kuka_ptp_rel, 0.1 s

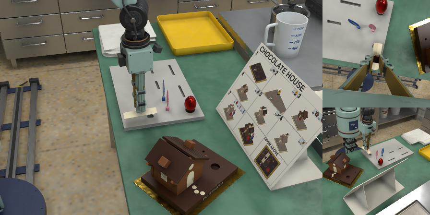R joints 14 38 118 0 24 -17, 684 -165 91, 1 0 -100, 5 -100 0, 20. Torso joints 149. Camera 512 -1253 909, 18 78 -61, 97 -23 0

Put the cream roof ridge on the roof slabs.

PTP_REL {A1 1.51, A2 -0.58, A3 -1.12, A4 0.75, A5 1.35, A6 1.48}
GRIP(15.8)
